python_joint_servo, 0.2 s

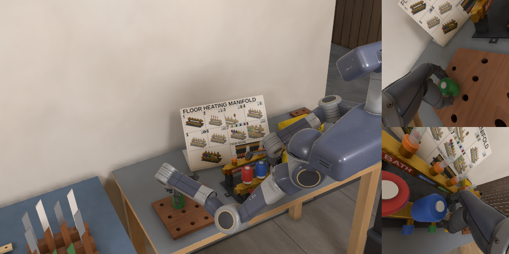R joints 1 74 -100 81 45 -104 105, 471 -28 77, -12 -25 -96, 89 -46 0, 25, tips 10 26 124, 25 66 125, 6 66 125, -10 43 56, -22 42 51. L joints 50 50 -41 54 60 -72 -56, 585 393 43, 0 0 -100, -82 57 0, 48, tips 15 -16 124, 23 -78 125, 6 -78 125, -10 -40 66, -21 -39 59. Torso joints 635. Base. Camera -565 955 1129, 75 -42 -51, -53 -85 -7
right.servo_j([0.013, 1.298, -1.748, 1.414, 0.789, -1.820, 1.825])
right.gripper.move(0.025)
right.move_thumb(0.010, 0.026, 0.124)
right.move_index(0.025, 0.066, 0.125)
right.move_middle(0.006, 0.066, 0.125)
right.move_ring(-0.010, 0.043, 0.056)
right.move_little(-0.022, 0.042, 0.051)
left.servo_j([0.873, 0.869, -0.722, 0.934, 1.053, -1.260, -0.983])
left.gripper.move(0.048)
left.move_thumb(0.015, -0.016, 0.124)
left.move_index(0.023, -0.078, 0.125)
left.move_middle(0.006, -0.078, 0.125)
left.move_ring(-0.010, -0.040, 0.066)
left.move_little(-0.021, -0.039, 0.059)
torso.move(0.635)
base.move(0.000, 0.000, 0.000)

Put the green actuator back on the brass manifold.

right.servo_j([0.010, 1.298, -1.743, 1.407, 0.796, -1.824, 1.826])
right.gripper.move(0.026)
right.move_thumb(0.010, 0.024, 0.124)
right.move_index(0.025, 0.067, 0.125)
right.move_middle(0.006, 0.068, 0.125)
right.move_ring(-0.010, 0.042, 0.056)
left.gripper.move(0.040)
left.move_thumb(0.015, -0.020, 0.124)
left.move_index(0.023, -0.074, 0.125)
left.move_middle(0.006, -0.073, 0.125)
